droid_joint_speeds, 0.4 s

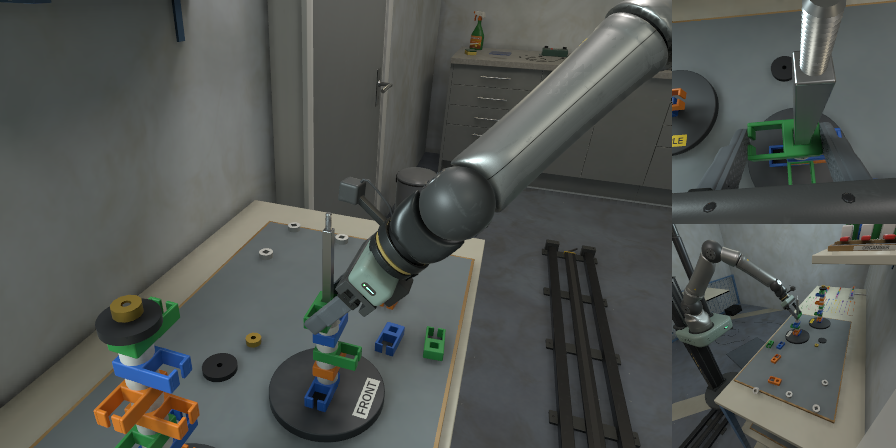R joints -15 35 18 96 -69 30 84, 662 258 182, 64 -1 -77, -1 -100 0, 61. Torso joints 574. Base. Camera 496 734 566, 27 -84 -46, -95 -32 2

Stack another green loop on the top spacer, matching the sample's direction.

[-0.05, 0.05, -0.07, 0.02, -0.11, -0.06, 0.13, 0.54, 0.000, 0.000, 0.000, 0.000]
